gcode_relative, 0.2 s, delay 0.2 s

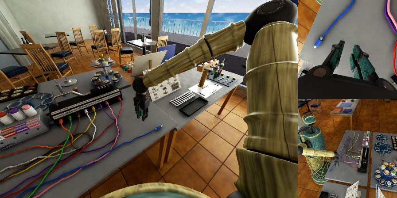R 614 -87 905, 0 0 -100, 71 71 0, 28. Base. Camera 134 -20 1426, 76 -17 -62, -22 -97 0

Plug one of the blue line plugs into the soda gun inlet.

G91 G1 X-22.6 Y-28.0 Z-2.7 A0.0 B-0.3 C-8.6 S27.8
